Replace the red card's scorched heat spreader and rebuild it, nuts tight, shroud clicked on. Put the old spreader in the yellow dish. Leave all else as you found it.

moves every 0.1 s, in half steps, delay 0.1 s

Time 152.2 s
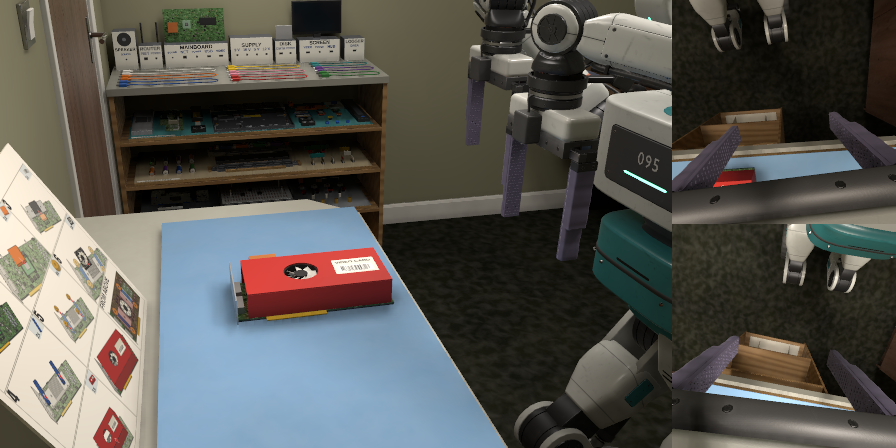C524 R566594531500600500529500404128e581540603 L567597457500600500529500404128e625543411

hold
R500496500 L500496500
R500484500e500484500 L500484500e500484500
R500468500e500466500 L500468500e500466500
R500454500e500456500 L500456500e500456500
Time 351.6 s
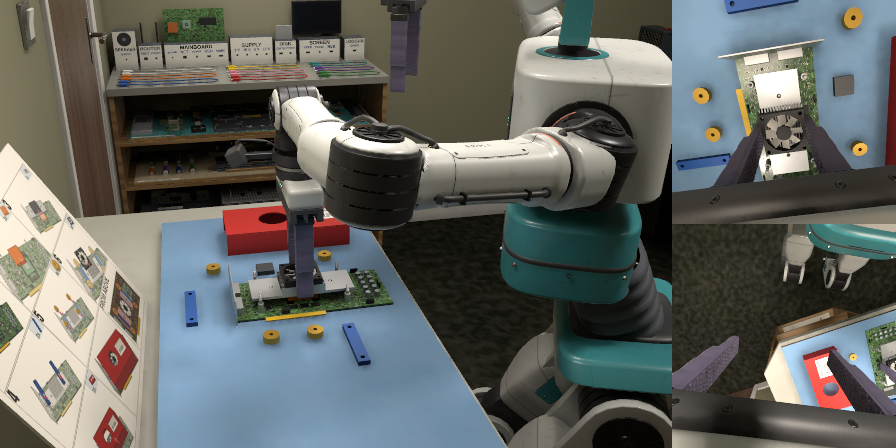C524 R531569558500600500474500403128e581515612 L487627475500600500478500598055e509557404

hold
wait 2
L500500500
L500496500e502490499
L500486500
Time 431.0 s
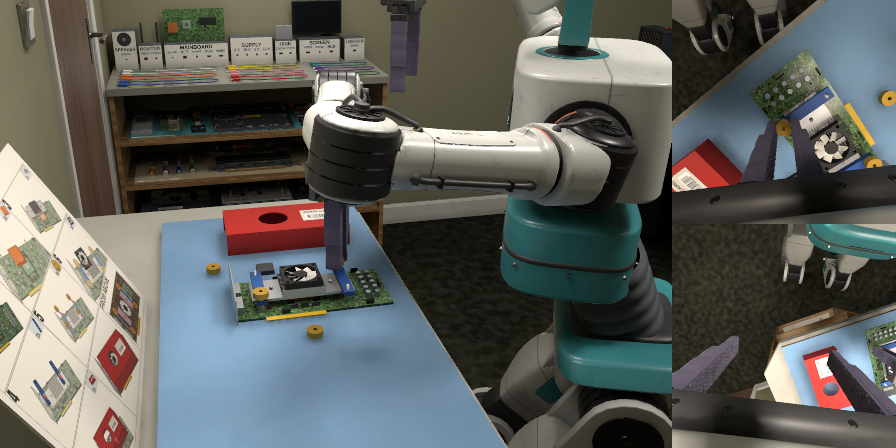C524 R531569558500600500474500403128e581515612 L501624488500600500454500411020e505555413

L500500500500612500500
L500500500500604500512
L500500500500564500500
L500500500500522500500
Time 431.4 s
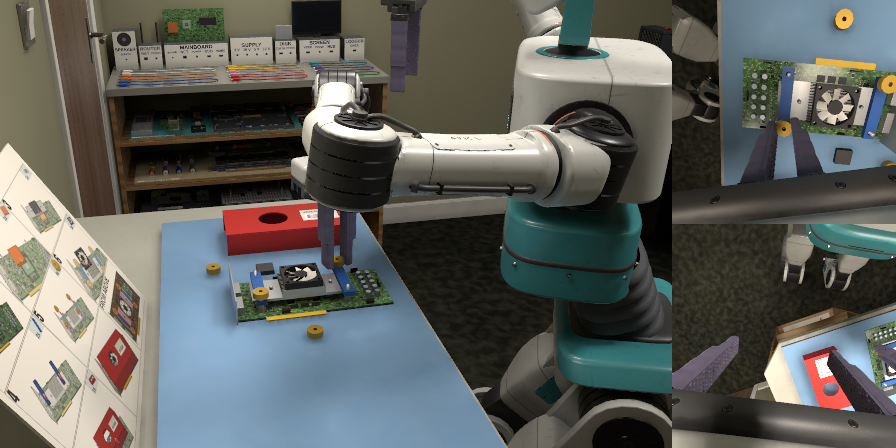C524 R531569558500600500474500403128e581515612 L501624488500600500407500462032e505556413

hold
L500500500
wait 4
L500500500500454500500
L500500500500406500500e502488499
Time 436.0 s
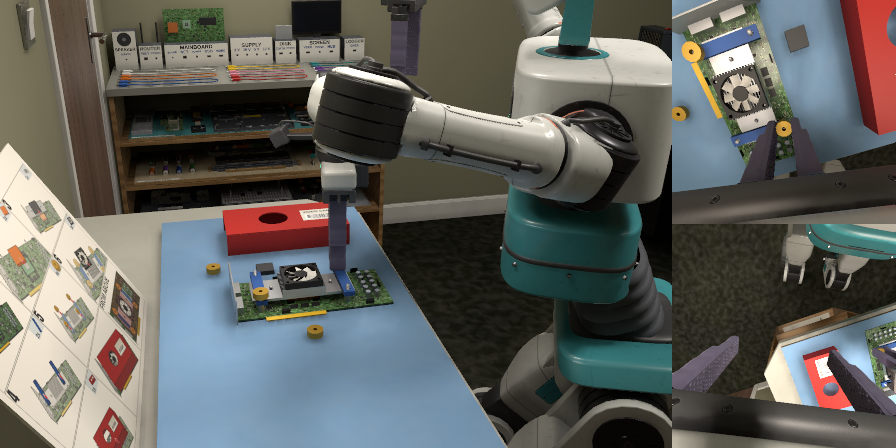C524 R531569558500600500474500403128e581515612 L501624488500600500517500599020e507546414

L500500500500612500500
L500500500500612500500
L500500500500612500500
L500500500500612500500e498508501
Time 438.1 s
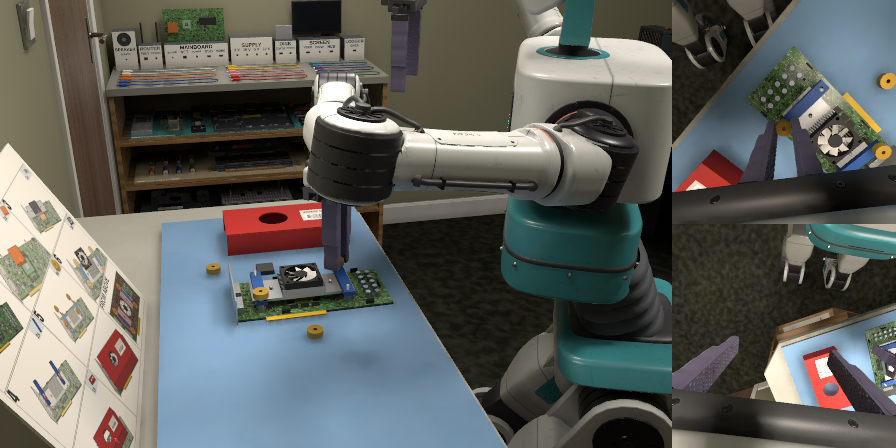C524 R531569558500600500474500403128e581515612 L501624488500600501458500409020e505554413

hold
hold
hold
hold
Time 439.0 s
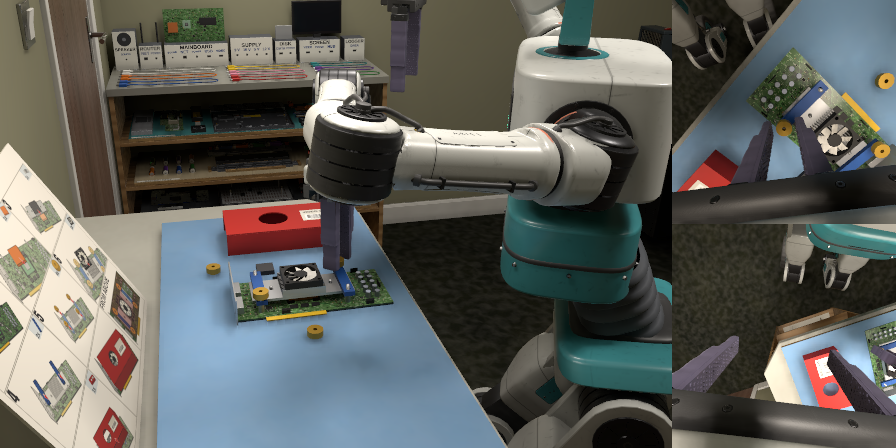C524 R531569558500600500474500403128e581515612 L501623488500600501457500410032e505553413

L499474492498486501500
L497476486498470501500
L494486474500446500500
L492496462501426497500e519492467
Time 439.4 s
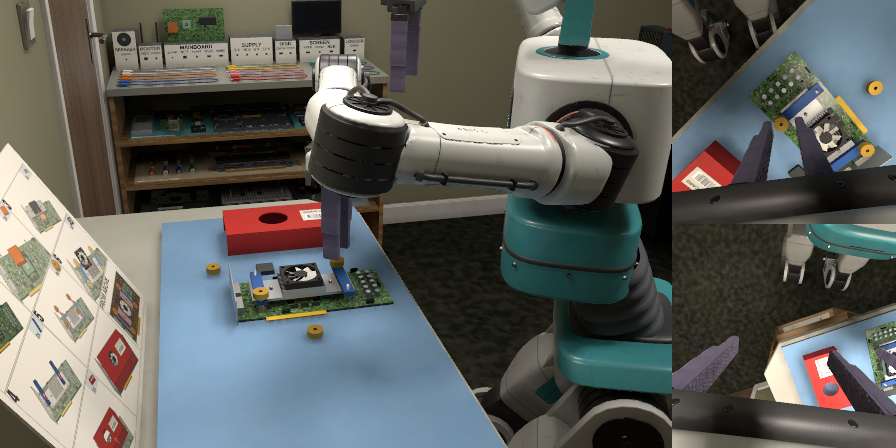C524 R531569558500600500474500403128e581515612 L500617486499600500473500404032e507551410

L492500456499414498500
L491500454500408500500
L490500452500404500500
L492502450500404500500
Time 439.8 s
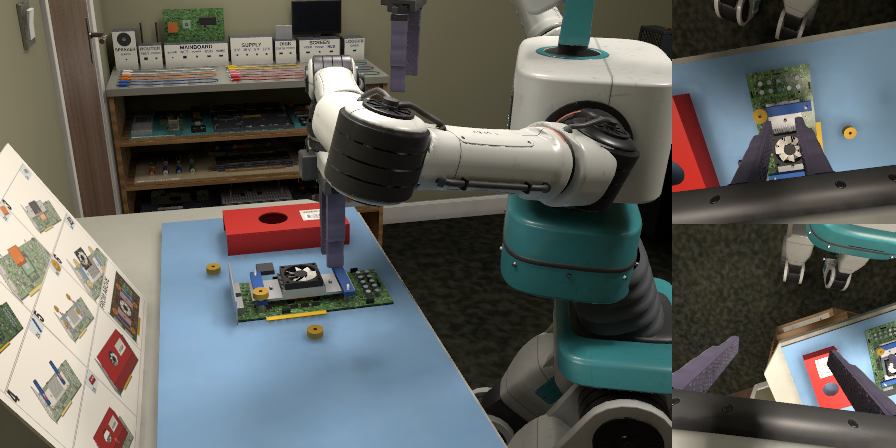C524 R531569558500600500474500403128e581515612 L498617476500600500539500408032e512551401

L492500452500404500500e529498463
L490500452500404500500
L490500452500404500500
L490500452497404499500
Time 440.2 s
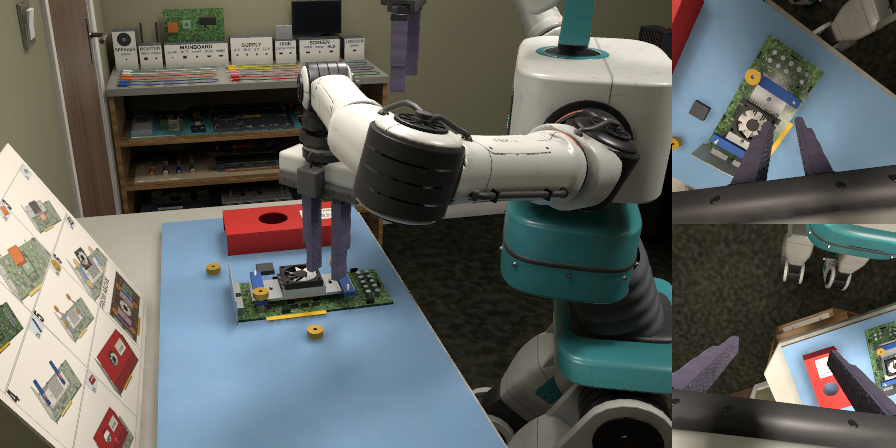C524 R531569558500600500474500403128e581515612 L496617465500600501591501458032e519552392

L490500452497404499500
L491500454500404500500e531504469
L492500456500410500500e530504472
L493502460500420500500e526508477
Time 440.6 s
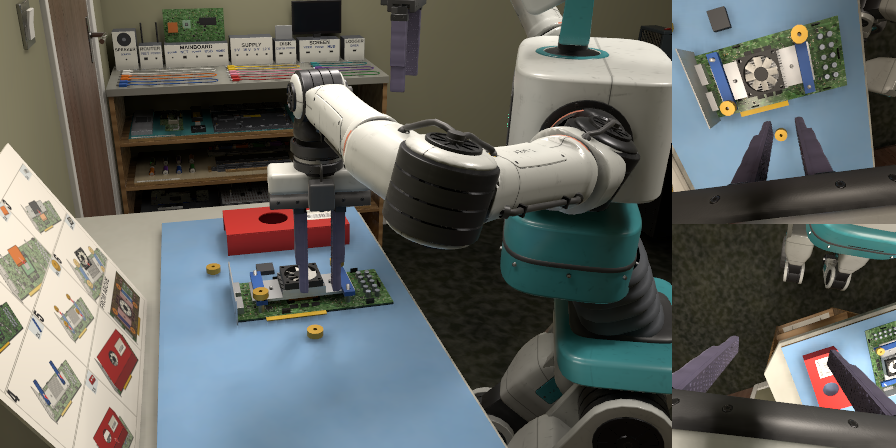C524 R531569558500600500474500403128e581515612 L495617455500600500595500530032e526554385

L494512468498440501500
L497518480498460501500
L498514490500480500500
L499504498500494500500
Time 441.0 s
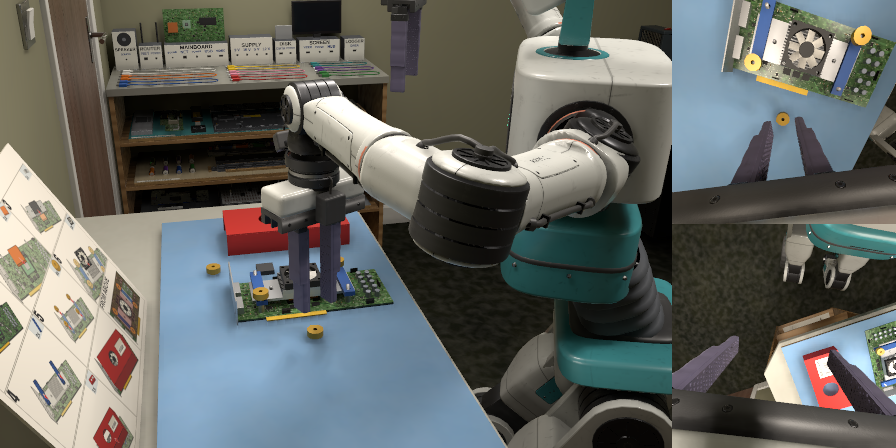C524 R531569558500600500474500403128e581515612 L494620449500600500576500565032e529556382

hold
hold
L500522500
L500544500
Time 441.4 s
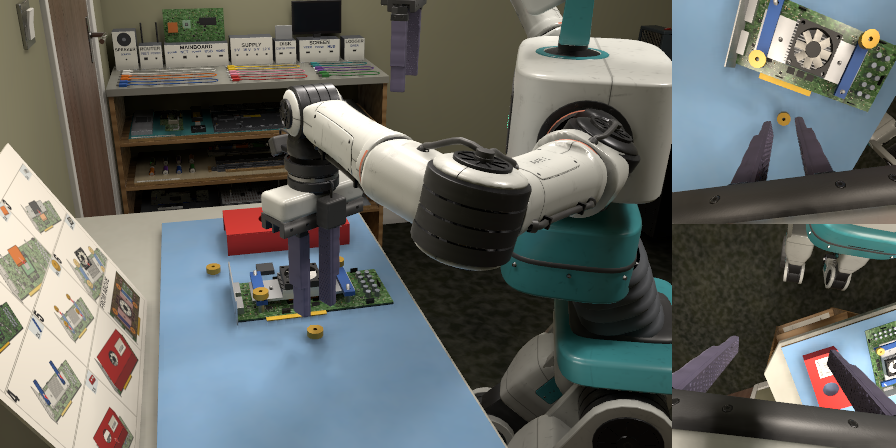C524 R531569558500600500474500403128e581515612 L493620449500600500575500566032e528556383

L500546500
L500534500
L500522500
L500514500500500500480
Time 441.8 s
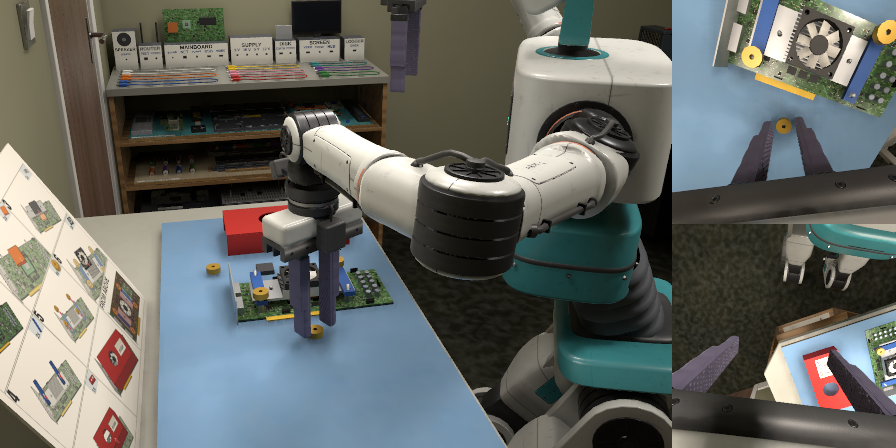C524 R531569558500600500474500403128e581515612 L494629449500600500575500566032e528559382

L500508500
hold
hold
hold
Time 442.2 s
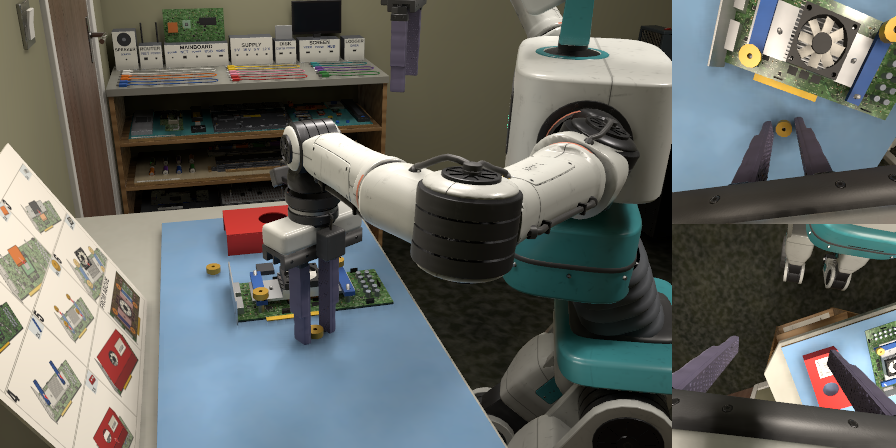C524 R531569558500600500474500403128e581515612 L493631449500600500575500566021e528559383

hold
hold
L500492500
L500484500
L500474500
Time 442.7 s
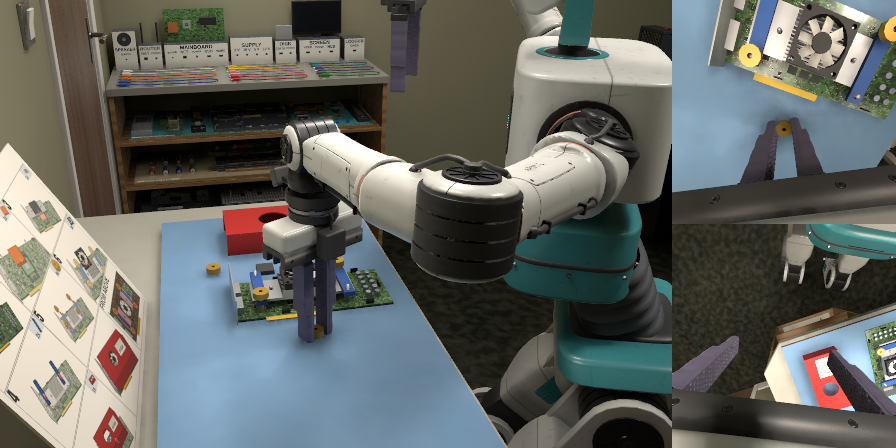C524 R531569558500600500474500403128e581515612 L493630449500600500575500566020e528558382

L500464500
L500456500
L501454502500498500500
L502462506500486500500e501480502
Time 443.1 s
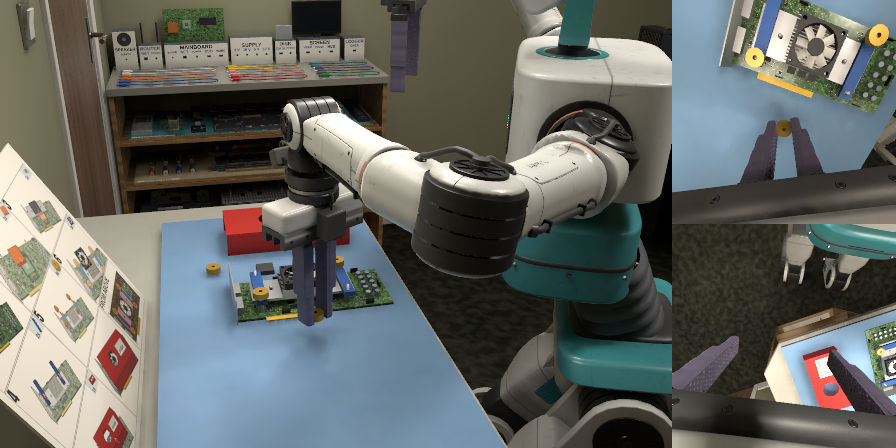C524 R531569558500600500474500403128e581515612 L494621449500600500575500566020e529556382

L504474511500468500500
L510486520500444500500
L515496528500424500500
L517500534500412500500
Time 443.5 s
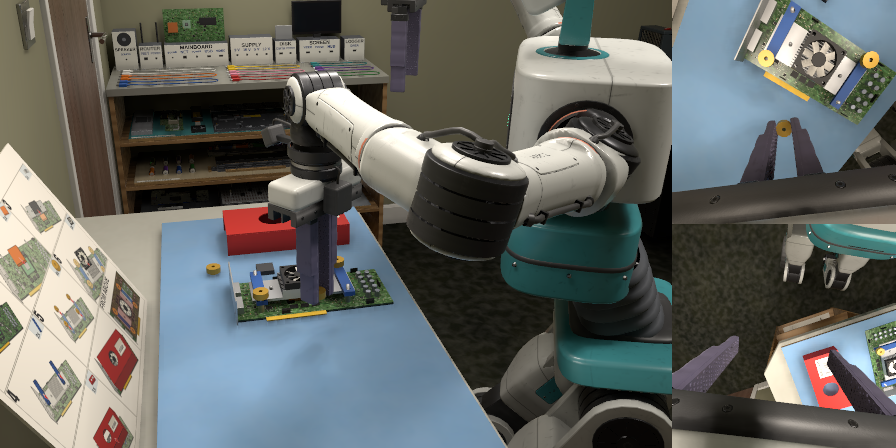C524 R531569558500600500474500403128e581515612 L495616452500600500550500587020e526553385

L518500536502404499500e483482522
L518500536502402499500e484480521
L518500536500402500500e483480522
L520500535500400500500e481482524
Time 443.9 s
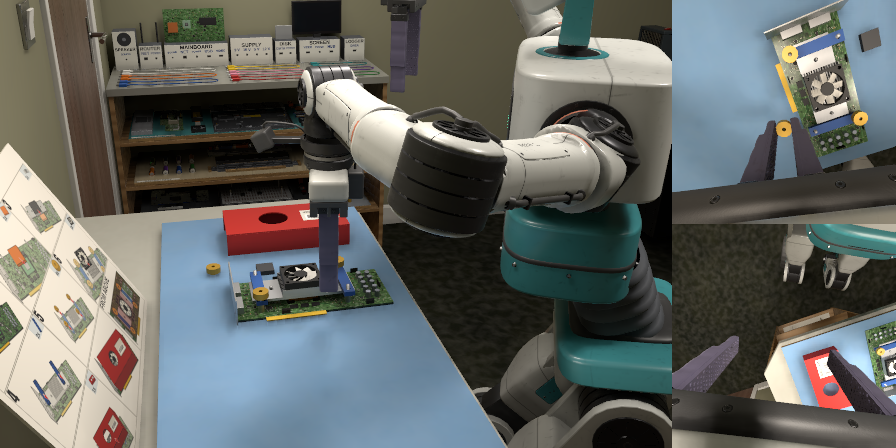C524 R531569558500600500474500403128e581515612 L499616460500600500480500598020e522549390

L518500536500400500500e481482524
L517500534502406499500e484482525
L516502530502416499500e487482522
L513510523500436500500
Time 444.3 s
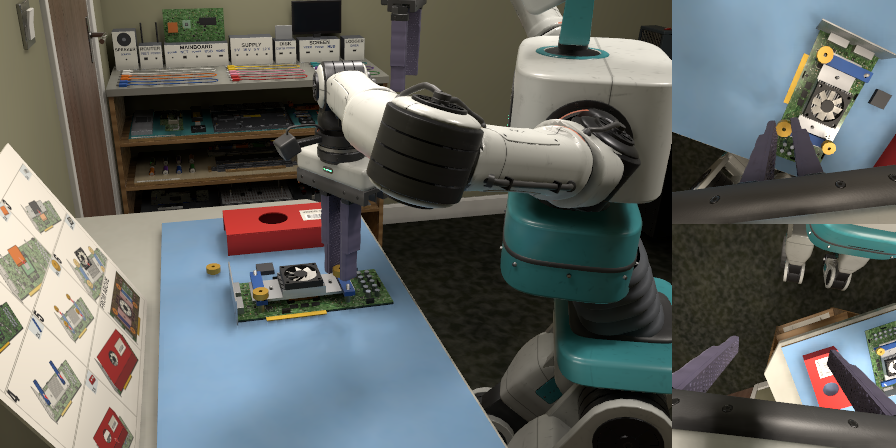C524 R531569558500600500474500403128e581515612 L503616468500600500420500559020e519545395

L508518514500458500500
L503514507502478499500
hold
L500500500
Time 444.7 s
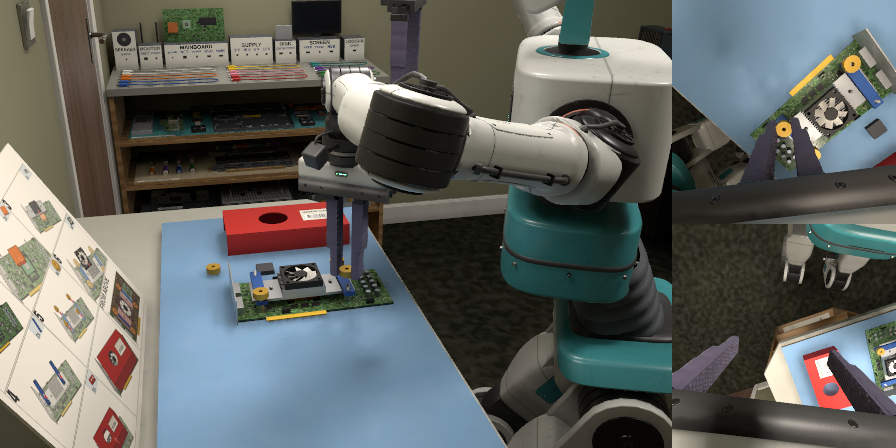C524 R531569558500600500474500403128e581515612 L504619471500600500406500535020e517545397

hold
L500502500
L502510499
L504518499
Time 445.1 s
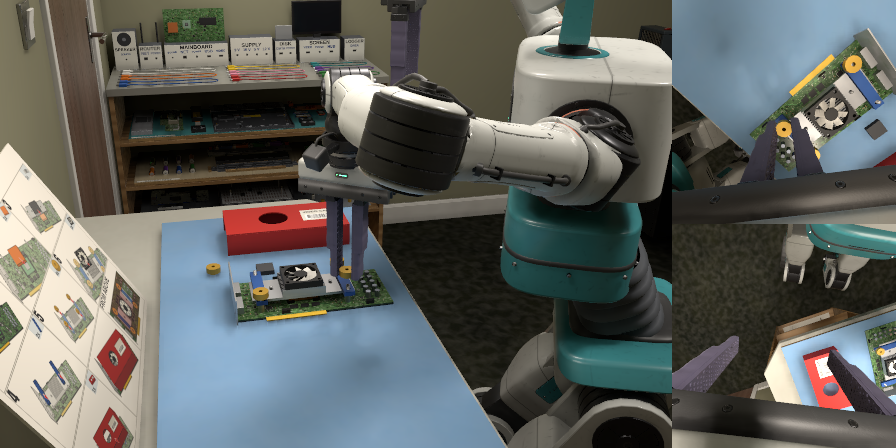C524 R531569558500600500474500403128e581515612 L505620471500600501406500535020e517545396

L502518499
L500516500
L500512500
L500508500498508501500
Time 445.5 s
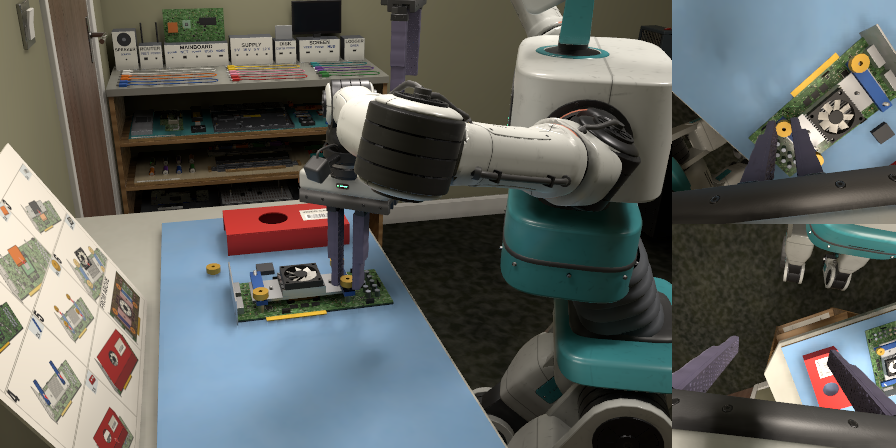C524 R531569558500600500474500403128e581515612 L505623470500600501406500535020e517547396

L500506500498546501500
L500506500500588500500
L500506500500608500500e499508498
L500506500500612500500
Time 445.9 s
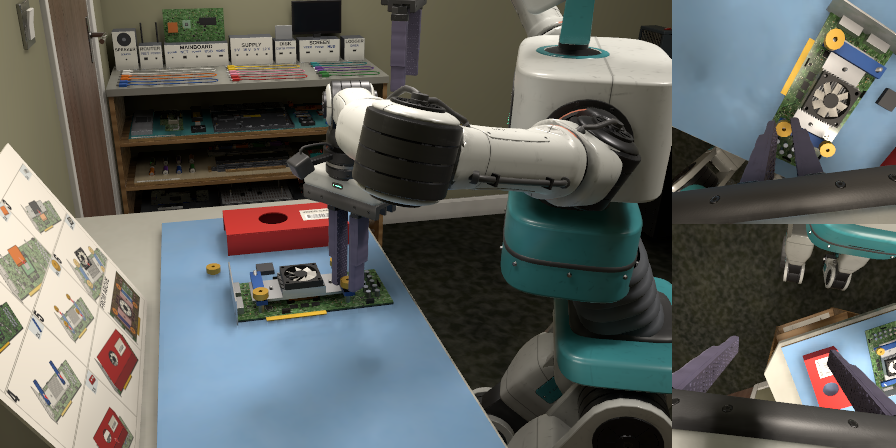C524 R531569558500600500474500403128e581515612 L505624470500600500439500579020e516548397

L500506500500612500500
L500506500500612500500e498506501
L500506500500612500500
L500506500500612500500
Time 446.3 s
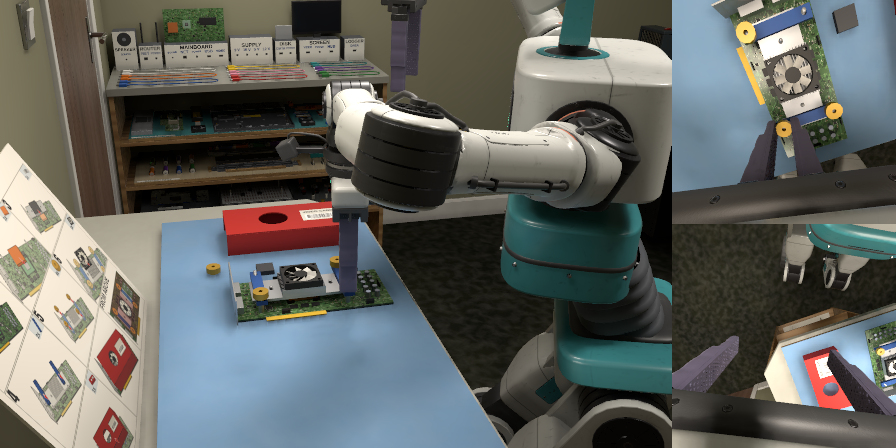C524 R531569558500600500474500403128e581515612 L505624470500600500519500598020e516549396

L500506500500612500500
L500506500500612500500e498506501
L500506500500612500500
L500506500500612500500
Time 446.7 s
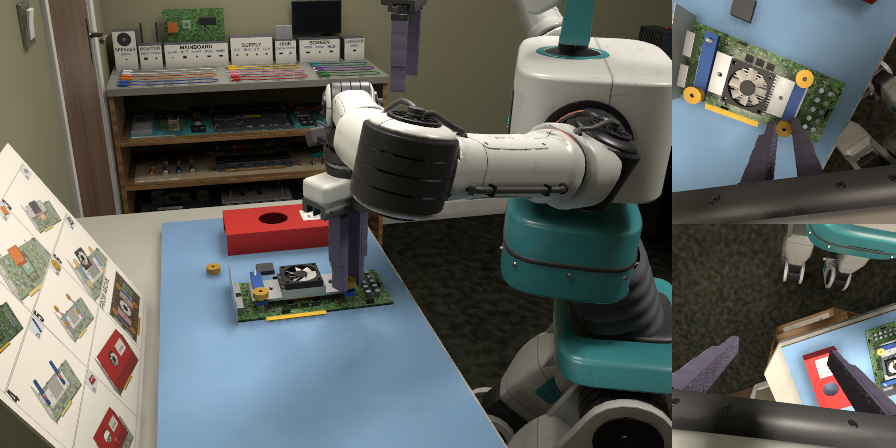C524 R531569558500600500474500403128e581515612 L505624471500600500586500551020e516551396

L500506500500612500500e499506498
L500506500500612500500
L500506500500612500500
L500506500500612500500
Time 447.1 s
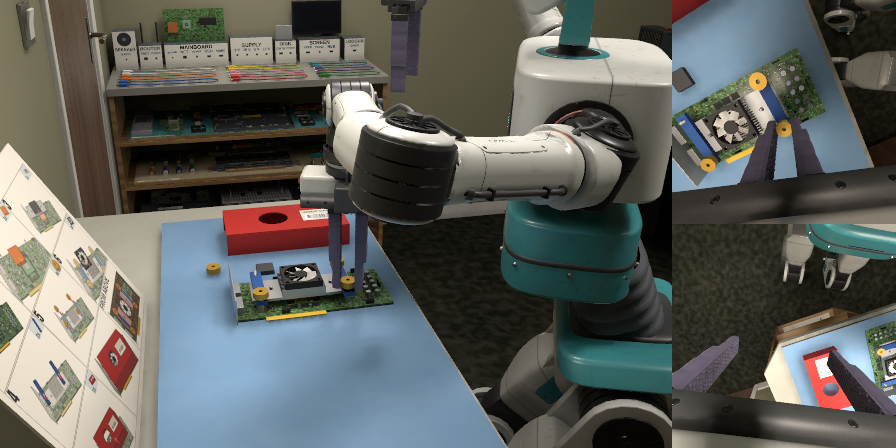C524 R531569558500600500474500403128e581515612 L505624471500600500595500469020e515553396

L500506500500612500500e499506498
L500506500500612500500
L500506500500612500500
L500506500500612500500e499506498
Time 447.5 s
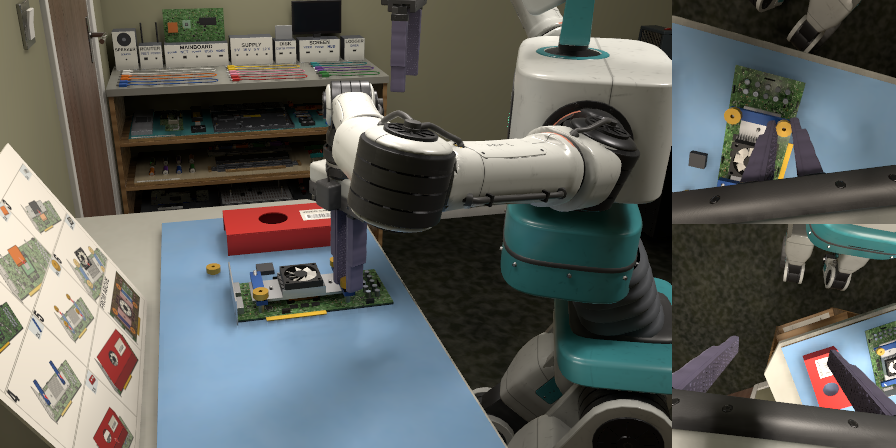C524 R531569558500600500474500403128e581515612 L505624471500600500540500408020e515554396

L500506500500612500500
L500506500500612500500
L500506500500612500500e499506498
L500506500500612500500
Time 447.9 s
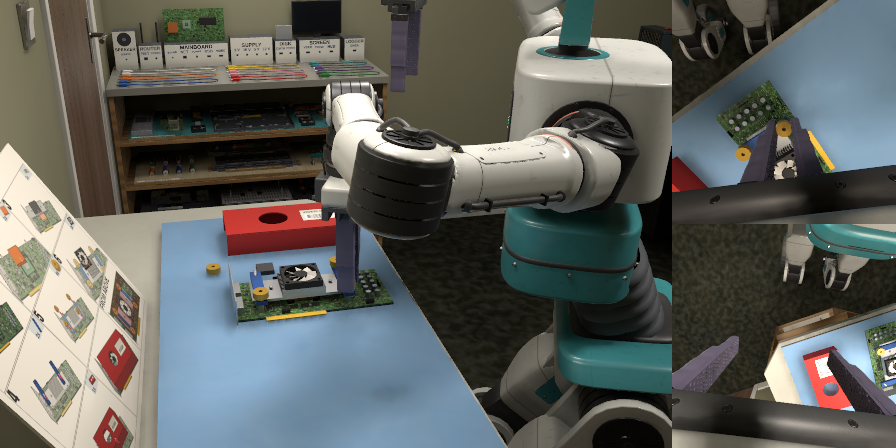C524 R531569558500600500474500403128e581515612 L505624470500600500458500409020e515555396

L500506500500612500500
L500506500500604500500e500502500
L500506500500566500500
L500506500500524500500
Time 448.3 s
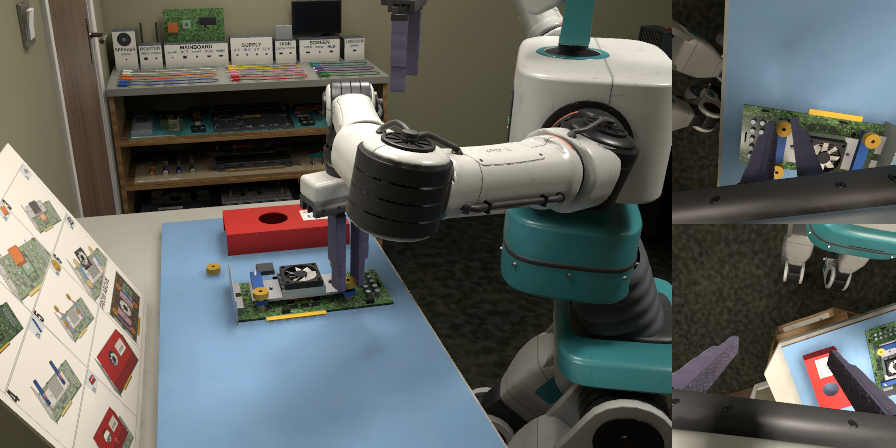C524 R531569558500600500474500403128e581515612 L505624470500600500410500457020e515556396

hold
hold
L500506500500500500512
hold
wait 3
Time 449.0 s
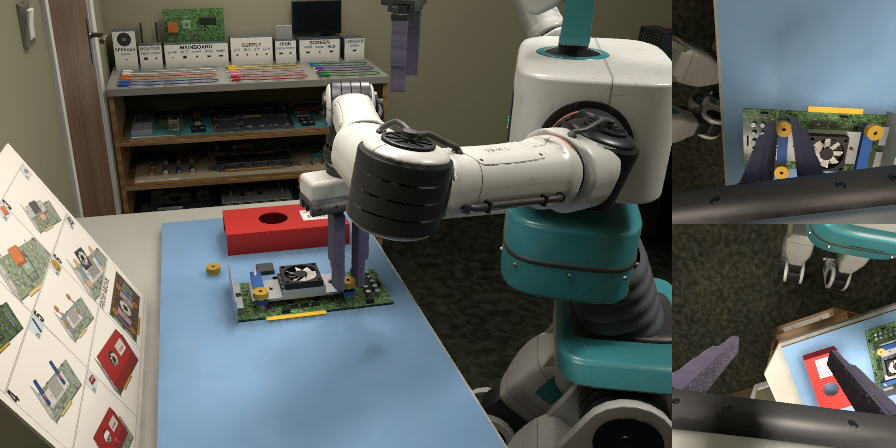C524 R531569558500600500474500403128e581515612 L505624470500600500409500459032e515556396

hold
L500498500500476500500
L500498500500430500500
L500500500500400500500
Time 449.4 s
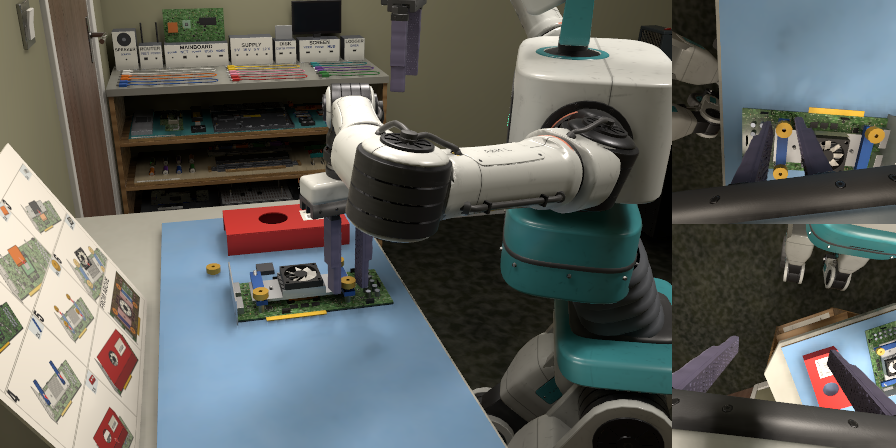C524 R531569558500600500474500403128e581515612 L505624470500600500416500446032e515556396

L500500500500392500500
L500500500500390500500e502490499
L500500500500388500500
L500498500500390500500
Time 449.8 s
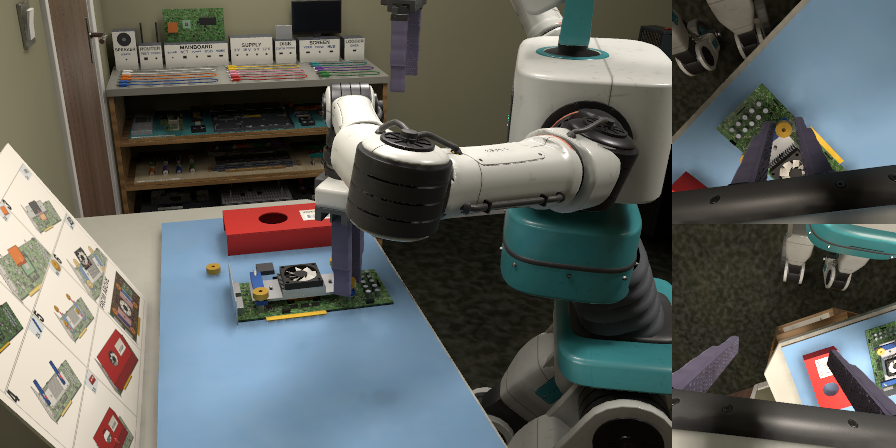C524 R531569558500600500474500403128e581515612 L505624470500600500484500401032e515555396

L500500500500390500500
L500500500500390500500e502490499
L500500500500390500500
L500498500501388502500
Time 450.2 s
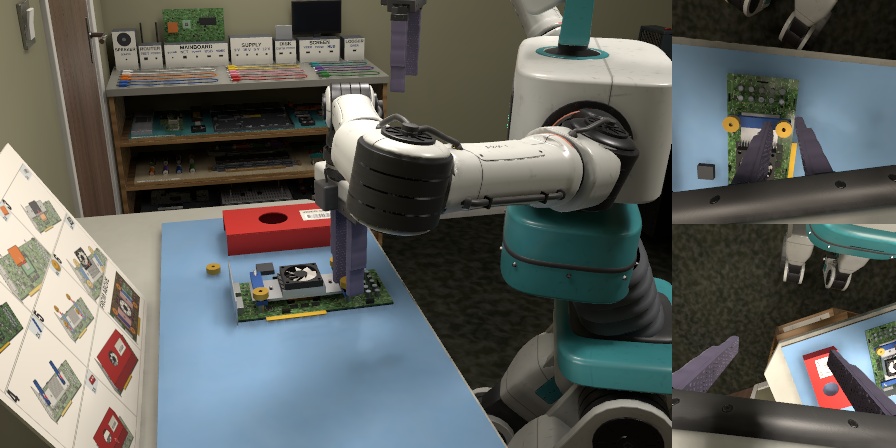C524 R531569558500600500474500403128e581515612 L505624470500600500563500422032e515553396

L500500500500388500500e503492497
L500500500502390499500
L500500500500390500500
L500500500500390500500
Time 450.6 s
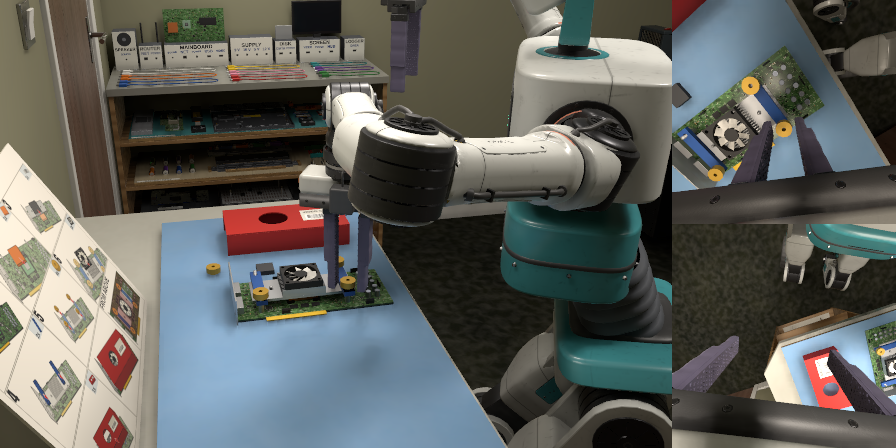C524 R531569558500600500474500403128e581515612 L505624470500600500600500496032e515552396

L500500500500390500500e503488501
L500498500500390500500
L501498502500390500500
L500500500500390500500
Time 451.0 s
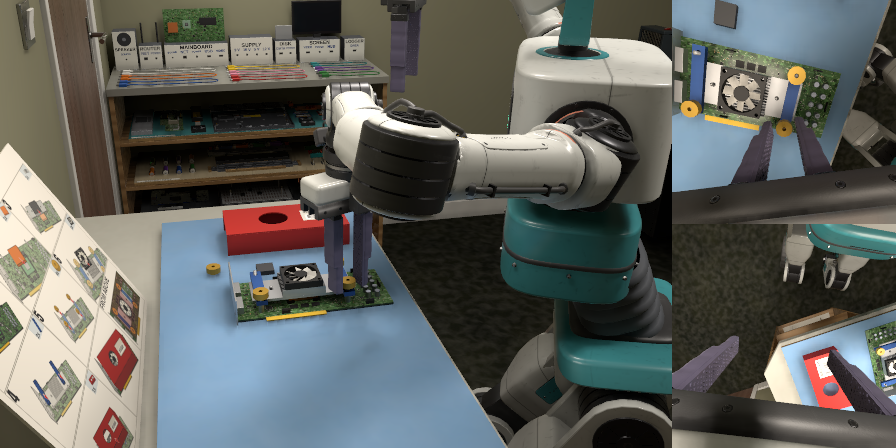C524 R531569558500600500474500403128e581515612 L505624470500600500569500572032e516550396

L500500500500390500500e503488501
L500500500500390500500
L500500500500390500500
L500500500500388500500
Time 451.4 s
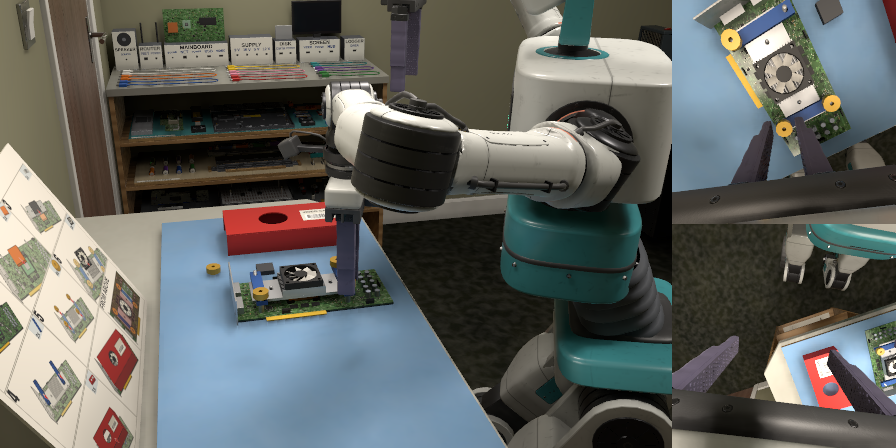C524 R531569558500600500474500403128e581515612 L505624471500600500492500600032e516549396

L500500500500388500500e501488504
L500500500500390500500
L500498500500390500500
L500500500500416500480
